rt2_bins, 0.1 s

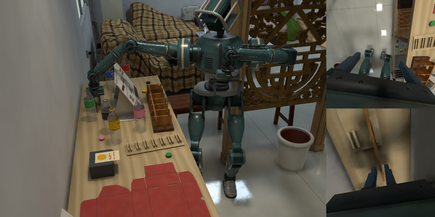R 136 -777 45, -5 -1 -100, -32 95 0, 22. L 413 25 274, 0 0 -100, 0 -100 0, 110. Base. Camera 1850 -106 971, -87 -12 -48, -12 99 -4

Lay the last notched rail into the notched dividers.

0 128 128 128 128 127 128 255 128 128 128 128 128 128 0 128 128 128
